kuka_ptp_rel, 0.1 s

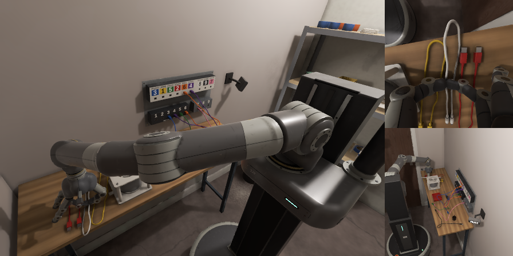R joints 12 91 -61 59 -82 -76 145, 611 -436 851, 3 -1 -100, 98 -20 3, 0, tips 0 -16 157, 30 107 171, 0 3 160, -30 111 167. Torso joints 919. Base. Camera 567 162 1562, -52 -66 -55, -81 58 7

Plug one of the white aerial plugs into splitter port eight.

PTP_REL {A1 -0.22, A2 -1.37, A3 -0.27, A4 0.96, A5 -0.35, A6 -0.87, A7 -0.04}
SET_thumb({thumb_x 0.0, thumb_y 1.1, thumb_z -0.7})
SET_index({index_x 0.0, index_y -1.0, index_z 0.8})
SET_ring({ring_x 0.0, ring_y -2.6, ring_z 1.7})
